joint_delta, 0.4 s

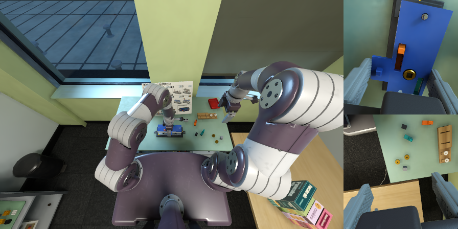R joints 17 -7 29 108 0 49 -107, 351 -278 394, 0 0 -100, 100 -1 0, 94. L joints -27 47 34 86 0 13 117, 393 18 94, 0 0 -100, 100 -1 0, 87. Torso joints 833. Base. Head 0 58. Camera 11 -2 915, 53 0 -85, 0 -100 0

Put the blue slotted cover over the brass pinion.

R500501500500500500500501 L497505502496488493514490 B500500500
